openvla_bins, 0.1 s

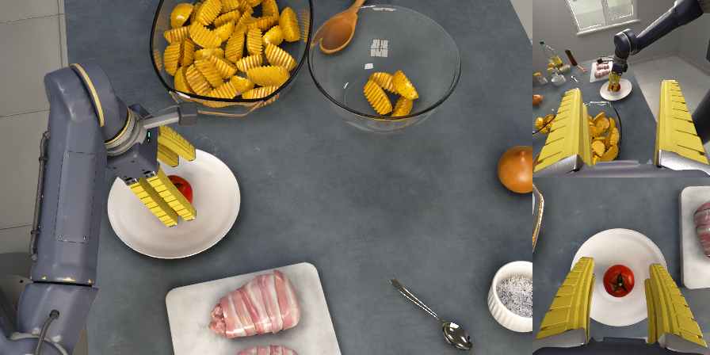R -123 14 1230, 46 48 75, 5 83 -56, 83. L -227 -361 1222, 7 93 -37, -100 8 2, 110. Camera 1076, -1 -56 -83

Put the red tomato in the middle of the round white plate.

124 120 116 128 128 128 190 128 128 128 128 128 128 255
